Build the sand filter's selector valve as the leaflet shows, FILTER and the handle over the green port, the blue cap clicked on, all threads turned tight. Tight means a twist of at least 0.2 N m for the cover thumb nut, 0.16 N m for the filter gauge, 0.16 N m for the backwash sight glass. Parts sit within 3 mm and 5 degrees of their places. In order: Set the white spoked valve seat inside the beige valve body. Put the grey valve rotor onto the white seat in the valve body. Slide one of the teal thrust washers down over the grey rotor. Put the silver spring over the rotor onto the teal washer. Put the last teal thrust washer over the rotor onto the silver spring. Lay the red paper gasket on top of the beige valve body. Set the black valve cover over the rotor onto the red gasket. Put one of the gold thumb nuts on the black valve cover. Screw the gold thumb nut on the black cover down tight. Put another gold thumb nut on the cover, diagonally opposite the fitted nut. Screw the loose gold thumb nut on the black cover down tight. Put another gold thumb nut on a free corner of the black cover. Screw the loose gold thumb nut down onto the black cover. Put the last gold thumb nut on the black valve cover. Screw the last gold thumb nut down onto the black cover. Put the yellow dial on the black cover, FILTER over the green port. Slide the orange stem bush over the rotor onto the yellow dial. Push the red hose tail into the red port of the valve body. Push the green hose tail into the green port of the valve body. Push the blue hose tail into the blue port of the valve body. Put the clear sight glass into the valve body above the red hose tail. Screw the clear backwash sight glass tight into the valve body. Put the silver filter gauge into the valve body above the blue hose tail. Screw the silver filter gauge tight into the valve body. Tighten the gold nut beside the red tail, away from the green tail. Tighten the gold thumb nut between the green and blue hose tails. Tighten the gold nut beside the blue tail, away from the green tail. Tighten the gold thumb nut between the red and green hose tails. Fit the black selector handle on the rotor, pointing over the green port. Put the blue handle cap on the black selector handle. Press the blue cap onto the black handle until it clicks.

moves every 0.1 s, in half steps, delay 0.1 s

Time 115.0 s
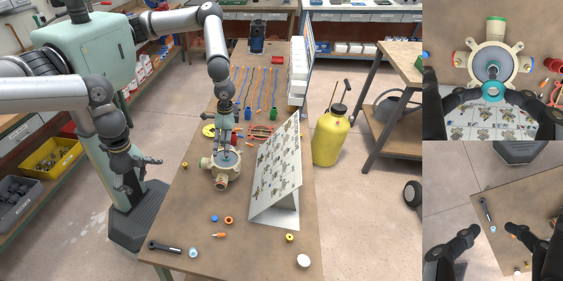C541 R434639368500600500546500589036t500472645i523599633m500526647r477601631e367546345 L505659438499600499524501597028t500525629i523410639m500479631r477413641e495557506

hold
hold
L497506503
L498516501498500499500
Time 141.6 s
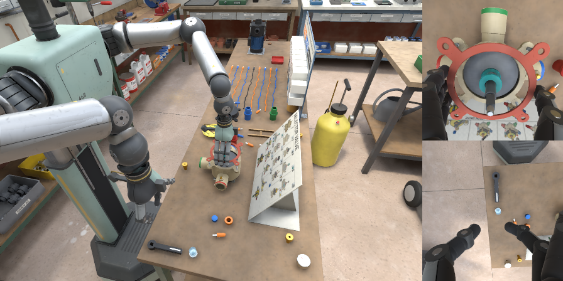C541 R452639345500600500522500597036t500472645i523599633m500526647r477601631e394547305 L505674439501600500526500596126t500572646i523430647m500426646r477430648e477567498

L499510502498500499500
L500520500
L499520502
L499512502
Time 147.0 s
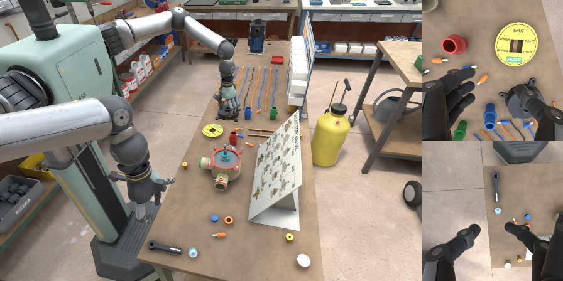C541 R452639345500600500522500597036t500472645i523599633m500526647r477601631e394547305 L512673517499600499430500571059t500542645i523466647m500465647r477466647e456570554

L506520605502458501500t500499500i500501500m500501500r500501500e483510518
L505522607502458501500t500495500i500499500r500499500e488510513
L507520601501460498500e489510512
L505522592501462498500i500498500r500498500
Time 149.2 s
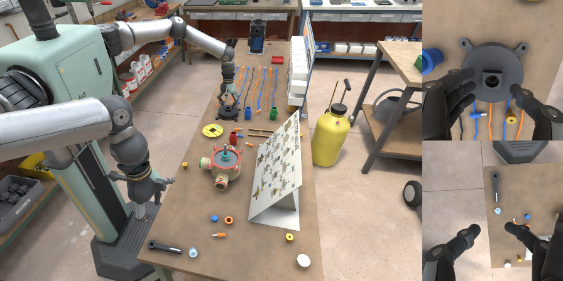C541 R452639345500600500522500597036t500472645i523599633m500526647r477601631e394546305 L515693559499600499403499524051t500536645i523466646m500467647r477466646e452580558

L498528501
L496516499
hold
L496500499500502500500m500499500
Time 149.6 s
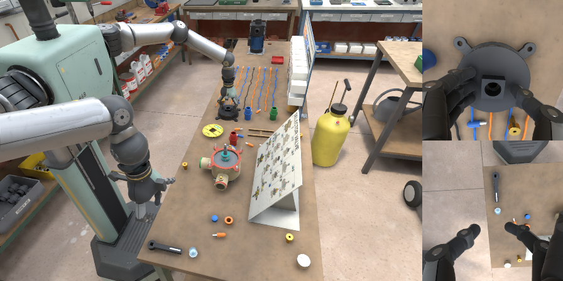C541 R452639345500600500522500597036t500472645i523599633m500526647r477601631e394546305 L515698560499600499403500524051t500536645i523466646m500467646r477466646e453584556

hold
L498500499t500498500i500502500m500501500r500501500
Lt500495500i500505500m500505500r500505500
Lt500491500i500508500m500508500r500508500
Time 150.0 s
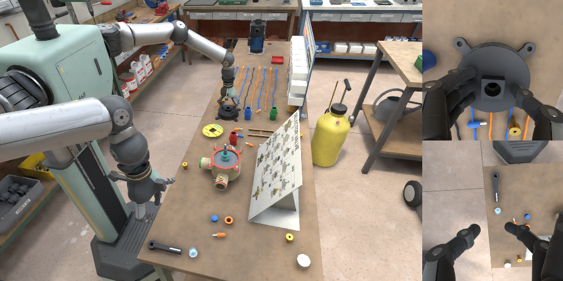C541 R452639345500600500522500597036t500472645i523599633m500526647r477601631e394546305 L515698560499600499403500525050t500535645i523467646m500467646r477467646e453584556

L496502499t500489500i500511500m500511500r500511500
Lt500488500i500512500m500512500r500511500
Lt500494499i500504500m500503500r500504500
Lt500494498i500501499m500502499
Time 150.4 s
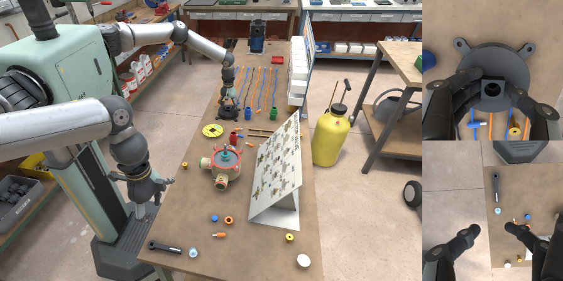C541 R452639345500600500522500597036t500472645i523599633m500526647r477601631e394546305 L515698559499600499403499525032t500526645i523478646m500477647r477477646e453584556

Lt500494497i500499499r500500499
Lt500491497i500503499m500506499r500504499
Lt500490498i500504500
hold
Lt500490498i500503500m500508499r500504500
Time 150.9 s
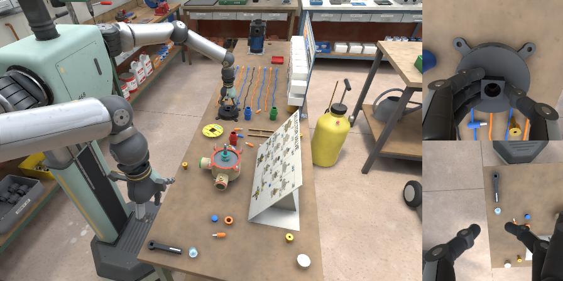C541 R452639345500600500522500597036t500472645i523599633m500526647r477601631e394546305 L515698559499600499403500525030t500524644i523480646m500476646r477478646e453584556

Lt500489497i500503499r500505499
Lm500510498r500506498
Lt500488496i500503499r500507498
Lt500487496m500511498
Lt500486495
hold
L496500501t500484495i500502500m500512497r500508498
L496490501
L496476501t500483494m500514497r500509498
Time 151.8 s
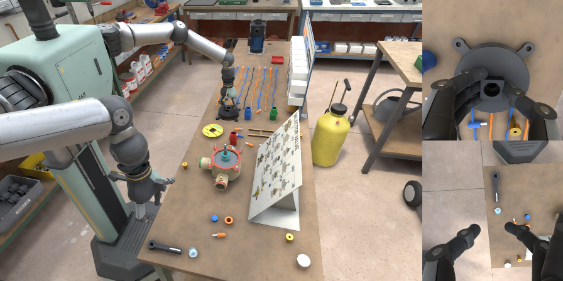C541 R452639345500600500522500597036t500472645i523599633m500526647r477601631e394546305 L515698560500600499403500525029t500523645i523484645m500476646r477479646e453584556

L498458499t500482493i500503499m500515496r500511497
L496444499t500482493m500516496r500512497
L497438497t500481493i500504499m500517495
L498442499t500480492m500518495r500512496e496470507
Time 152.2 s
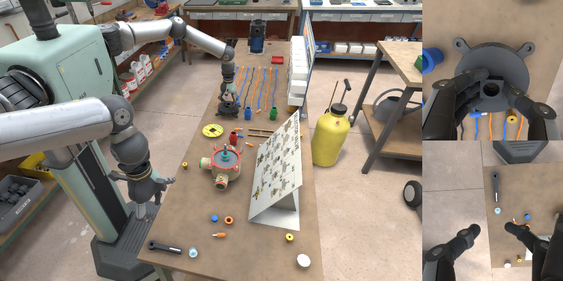C541 R452639345500600500522500597036t500472645i523599633m500526647r477601631e394546305 L515690560499600499403500525028t500522645i523485645m500476647r477479646e451580559

L499464498t500479491m500518494r500512496
Lt500478491m500519494r500513496
hold
L498496499t500477490i500502499m500520493
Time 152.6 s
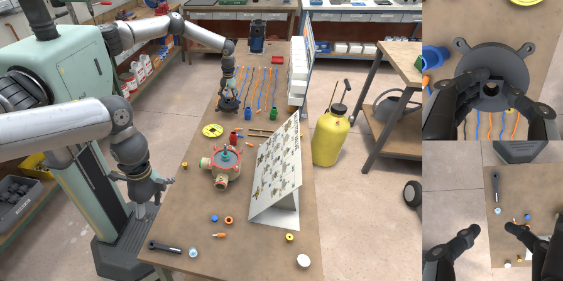C541 R452639345500600500522500597036t500472645i523599633m500526647r477601631e394547305 L515684560499600499403499525028t500521644i523487645m500476647r477480646e450576560

L497494497t500476490i500504499m500523493
L490488481500506500500
L483484461500514500500t500475488i500505498m500524491
L476476440500522500500t500474488i500505498m500527490r500509497
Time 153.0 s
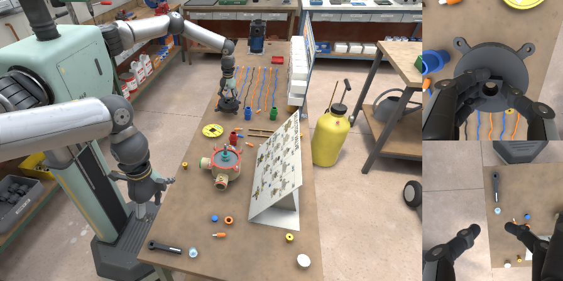C541 R453639345500600500522500597036t500472645i523599633m500526647r477601631e394547305 L514683557499600499404499528028t500520644i523488644m500474648r477485645e449575561

L470470424500530500500
L467466413498534499500t500473487m500529489r500509497
L463464406498536499500
L463464404498536499500t500475488i500501500r500507497e503480495
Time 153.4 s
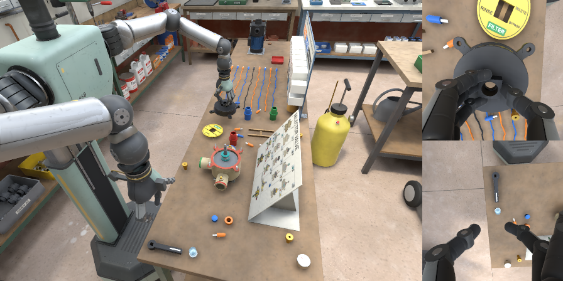C541 R452639345500600500522500597036t500472645i523599633m500526647r477601631e394547305 L508677540499600499413500549027t500519644i523490644m500474648r477486645e446573564

L463464404500536500500t500476489m500528490r500506498
L463462404500536500500t500477489i500500501r500505498
L461464403498538501500t500477490
L465464404498538501500t500478490r500504499
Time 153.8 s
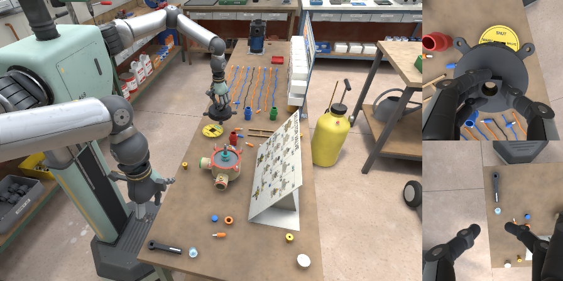C541 R452639345500600500522500597036t500472645i523599633m500526647r477601631e394546305 L501669520500600499430500571027t500519644i523489644m500474648r477487645e447569563

L469462403498538499500m500527490e535480461
L480460402498536499500t500479491i500499500e541474455
L488462402500536500500t500480491m500526491r500503499e548478442
L497462400500536500500t500480492i500498500e550474434
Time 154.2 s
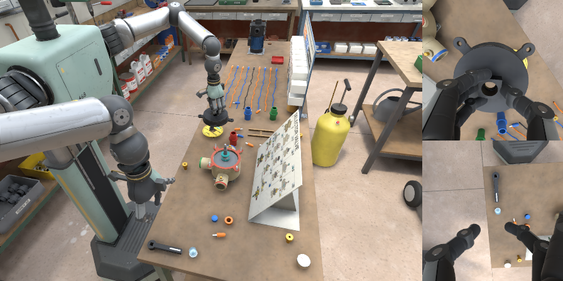C541 R452639345500600500522500597036t500472645i523599633m500526647r477601631e394547305 L496662499499600498452501588027t500519644i523489644m500474648r477486645e454565556

L506462398498538499500m500527490e549458424
L513460400498538499500e547458415
L519460404498536499500e540466417
L519462402498536499500
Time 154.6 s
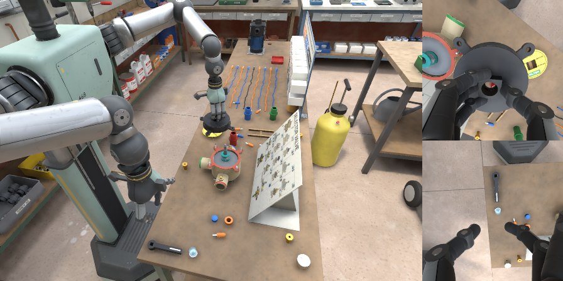C541 R452639345500600500522500597036t500472645i523599633m500526647r477601631e394546305 L498654477499600498479502598027t500519644i523489644m500474648r477486645e464557541

L519462404498536499500
L519462404498538499500
L518462406499538498500t500481492i500498501m500526490r500502499
L516470413499532498500e515478411
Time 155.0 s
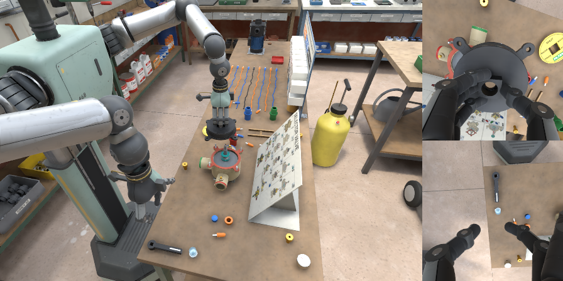C541 R452639345500600500522500597036t500472645i523599633m500526647r477601631e394547305 L502646455498600497507503600027t500519644i523489644m500474648r477486645e471552522

L515478425501528498500
L510496445501518498500
L508512463498510499500
L502522484
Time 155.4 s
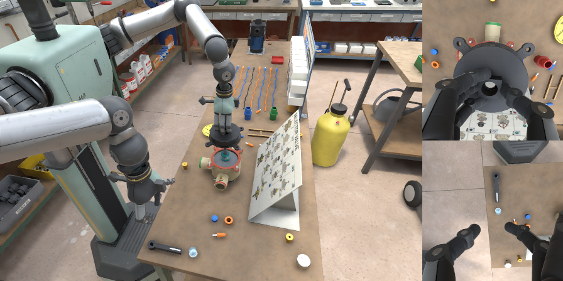C541 R452639344500600500522500597036t500472645i523599633m500526647r477601631e394547305 L505644440499600498524502597028t500519644i523489644m500474648r477486645e473549506

L500524500
L499514504m500527489
hold
hold
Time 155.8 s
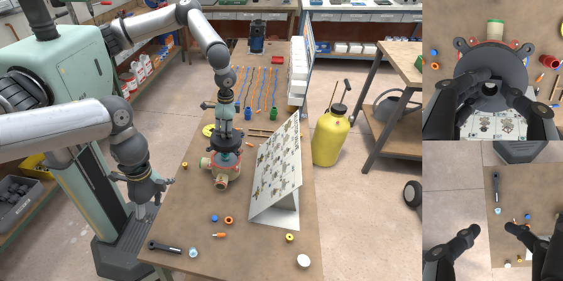C541 R452639345500600500522500597036t500472645i523599633m500526647r477601631e394547305 L506648439499600497525503597028t500519644i523489644m500474647r477486645e474552503

hold
L497498503t500480492m500528489
L497500503
L497504505499498502500
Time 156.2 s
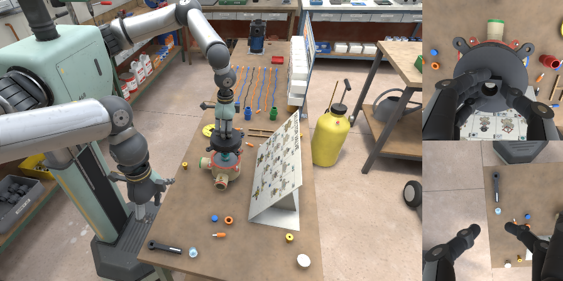C541 R452639345500600500522500597036t500472645i523599633m500526647r477601631e393547305 L506648439499600497525503597028t500519644i523488644m500474647r477486645e474552503

L497510505
L497524505499498502500
L497536503
L498542501t500482492i500498501m500527490r500502500
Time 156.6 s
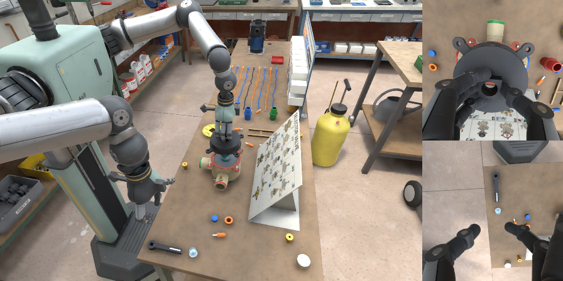C541 R452639345500600500522500597036t500472645i523599633m500526647r477601631e393547305 L506652439497600497524504597028t500519644i523488644m500474647r477486645e475554504

L498540501
L498542501
L498538501
L497522503t500483493i500497502m500525491r500501500
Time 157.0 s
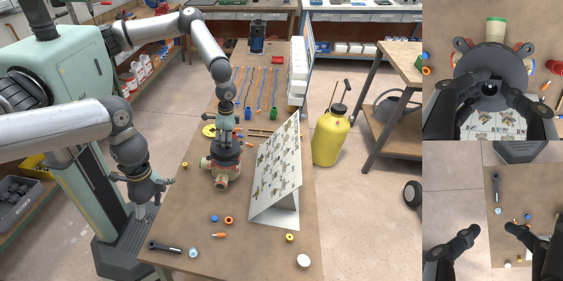C541 R452639345500600500522500597036t500472645i523599633m500526647r477601631e394547305 L506662439497600497524504597028t500519644i523488645m500474647r477486645e476560502

L497506503i500497501
hold
Lt500484494m500524492
Lm500525491r500501500
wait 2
L499498504
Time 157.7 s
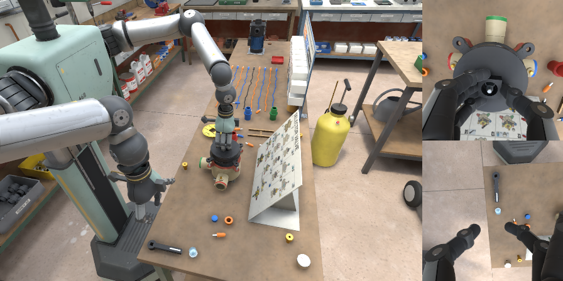C541 R452639345500600500522500597036t500472645i523599633m500526647r477601631e393547305 L505664439497600497524504597028t500519645i523487645m500473647r477486646e476562502

hold
Lt500485494i500497501m500524491r500499500
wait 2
L497500503499500498500m500526490r500501500
L498502501
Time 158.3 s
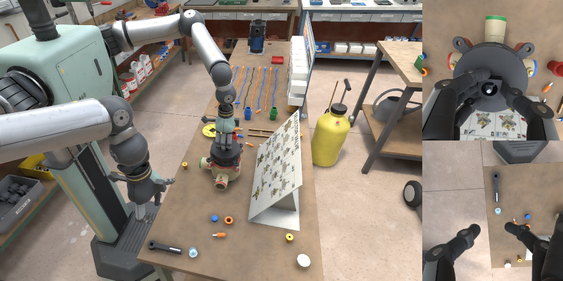C541 R452639345500600500522500597036t500472645i523599633m500526647r477601631e393547305 L506664439497600497524504597028t500519645i523487645m500473647r477485645e476562502

L498504501t500484494i500498501m500527490
L498506501
L498506501
L498506501m500525491r500499500e501500490
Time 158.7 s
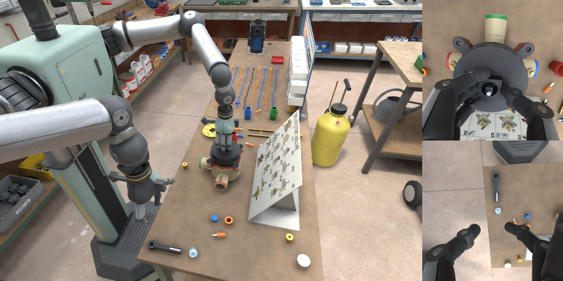C541 R452639345500600500522500597036t500472645i523599633m500526647r477601631e393547305 L505666439498600496524504597028t500519645i523487645m500474647r477486646e476563503

L499506504
L497506503
hold
hold
